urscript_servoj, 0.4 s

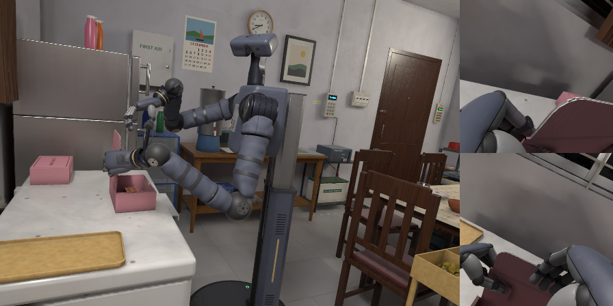R joints 67 7 -58 112 36 -92 67, 485 119 1131, 8 31 -95, 93 31 18, 38, tips 15 20 124, 21 73 125, 4 73 125, -13 74 122, -27 76 109. L joints 7 14 11 116 54 -64 41, 549 192 1020, 28 -87 -42, -95 -30 -1, 3, tips 15 -28 124, 21 -46 124, 2 -47 125, -12 -52 120, -27 -49 109. Torso joints 741. Base. Camera 313 1218 1281, -15 -97 -19, -99 13 10
servoj([1.1740, 0.1248, -1.0189, 1.9558, 0.6198, -1.6082, 1.1610]) # right
rq_move(155) # right
set_thumb([0.015, 0.020, 0.124]) # right
set_index([0.021, 0.073, 0.125]) # right
set_middle([0.004, 0.073, 0.125]) # right
set_ring([-0.013, 0.074, 0.122]) # right
set_little([-0.027, 0.076, 0.109]) # right
servoj([0.1224, 0.2506, 0.1895, 2.0161, 0.9448, -1.1158, 0.7168]) # left
rq_move(246) # left
set_thumb([0.015, -0.028, 0.124]) # left
set_index([0.021, -0.046, 0.124]) # left
set_middle([0.002, -0.047, 0.125]) # left
set_ring([-0.012, -0.052, 0.120]) # left
set_little([-0.027, -0.049, 0.109]) # left
set_torso([0.741])
set_base([0.000, 0.000, 0.0000])

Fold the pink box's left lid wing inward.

servoj([1.2802, -0.0257, -0.9985, 1.4964, 0.7343, -1.4440, 1.0272]) # right
rq_move(154) # right
set_thumb([0.015, 0.020, 0.125]) # right
set_middle([0.004, 0.074, 0.125]) # right
servoj([0.1220, 0.2494, 0.1877, 2.0138, 0.9437, -1.1150, 0.7153]) # left
rq_move(255) # left
set_thumb([0.017, -0.053, 0.115]) # left
set_index([0.019, -0.031, 0.117]) # left
set_middle([0.004, -0.039, 0.121]) # left
set_little([-0.028, -0.049, 0.109]) # left
set_base([0.000, 0.000, -0.0002])
